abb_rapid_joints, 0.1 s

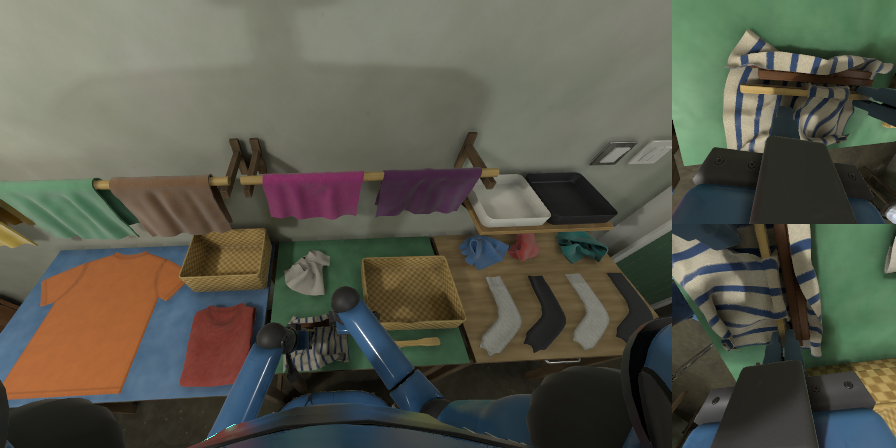R joints -31 -3 94 0 -91 -59, 365 -42 809, 0 0 -100, 100 1 0, 8. L joints -19 -20 105 13 -70 15, 327 81 798, 17 -28 -94, -5 -96 28, 0. Torso joints 765. Base. Head -3 52. Camera 106 -4 1684, 62 -3 -78, -5 -100 0
T_ROB_R: MoveAbsJ [-31.2,-3.4,94.3,0.1,-90.8,-59.4], vmax, fine, tool0;
T_ROB_R: g_MoveTo 7.9;
T_ROB_L: MoveAbsJ [-19.1,-20.5,104.9,13.0,-69.7,14.9], vmax, fine, tool0;
T_ROB_L: g_MoveTo 0.0;
Set_torso [764.8];
Set_base [0.0,0.0,0.0];
Set_head [-3.0,51.6];

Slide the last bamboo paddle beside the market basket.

T_ROB_R: g_MoveTo 0.0;
T_ROB_L: MoveAbsJ [-19.3,-20.2,104.3,13.0,-69.4,15.0], vmax, fine, tool0;
Set_base [-0.1,0.0,0.0];
